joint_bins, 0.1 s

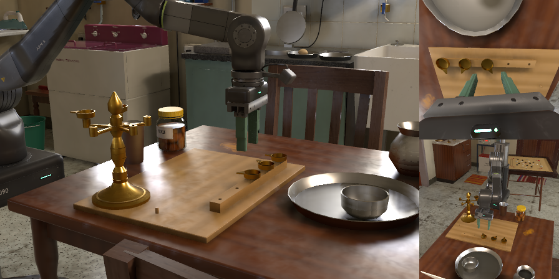R joints -18 58 43 0 79 9, 730 148 865, -1 -1 -100, 15 -99 1, 54. Torso joints 357. Base. Camera 1293 -809 1181, -55 79 -27, 83 56 -2

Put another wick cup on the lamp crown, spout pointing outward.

128 131 128 128 125 128 125 128 128 128 128
